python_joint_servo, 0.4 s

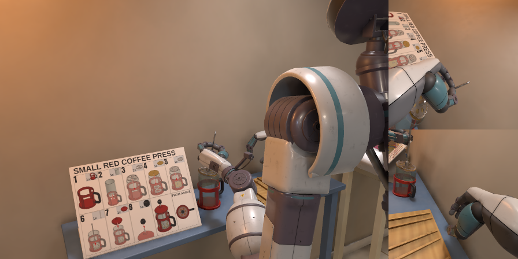R joints 59 26 -33 88 72 -63 -26, 783 -41 113, 3 32 -95, 55 79 28, 31, tips 21 32 153, 34 83 155, 9 84 154. L joints 9 10 -8 129 -61 -33 145, 633 224 258, 93 -34 11, -32 -93 -18, 0, tips 25 -49 133, 28 -68 135, 9 -56 79. Torso joints 495. Base. Camera -525 583 699, 93 -23 -29, -25 -97 -3
right.servo_j([1.030, 0.460, -0.573, 1.541, 1.263, -1.099, -0.457])
right.gripper.move(0.031)
right.move_thumb(0.021, 0.032, 0.153)
right.move_index(0.034, 0.083, 0.155)
right.move_middle(0.009, 0.084, 0.154)
left.servo_j([0.155, 0.167, -0.142, 2.258, -1.060, -0.569, 2.525])
left.gripper.move(0.000)
left.move_thumb(0.025, -0.049, 0.133)
left.move_index(0.028, -0.068, 0.135)
left.move_middle(0.009, -0.056, 0.079)
torso.move(0.495)
base.move(0.000, 0.000, 0.000)

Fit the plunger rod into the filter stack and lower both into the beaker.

right.move_index(0.034, 0.082, 0.155)
left.servo_j([0.145, 0.151, -0.138, 2.239, -1.092, -0.537, 2.552])
left.move_thumb(0.025, -0.057, 0.129)
left.move_index(0.029, -0.059, 0.130)
